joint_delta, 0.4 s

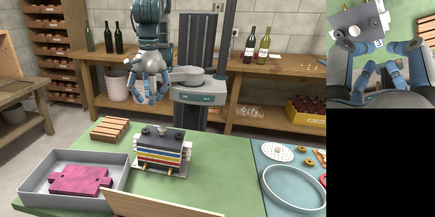R joints 63 -70 19 84 1 77 159, 540 -97 228, 1 0 -100, -89 -45 -1, 37, tips 0 -28 157, 28 0 157, 0 28 157, -28 0 157. Torso joints 545. Base. Camera 1117 77 510, -86 -19 -48, -22 98 1

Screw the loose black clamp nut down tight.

R508487460519499527507501i501500501m500501501r500500500 B500500500
